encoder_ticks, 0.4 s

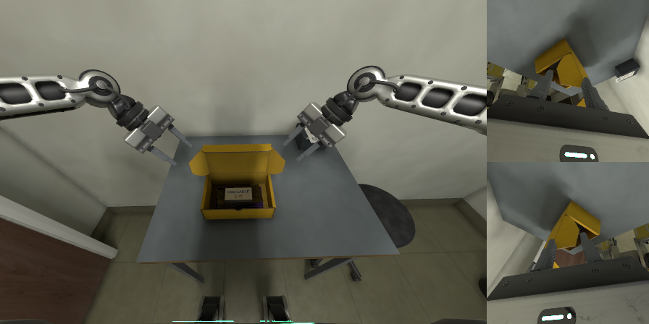R joints 88 53 -92 99 -66 66 -97, 454 -144 990, -3 53 -85, -69 -63 -37, 46. L joints 103 57 -113 101 -57 58 -103, 444 177 988, 0 -54 -84, 72 -59 37, 55. Torso joints 437. Base. Head 0 48. Camera 119 0 1309, 67 0 -74, 0 -100 0
3051,2647,1001,3169,1294,2799,939,46,3224,2701,768,3203,1399,2708,875,55,437,0,0,2048,2047,2593

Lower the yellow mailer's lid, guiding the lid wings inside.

2981,2614,1075,3074,1434,2837,526,68,3110,2680,888,3108,1533,2773,460,68,437,0,0,2048,2047,2593
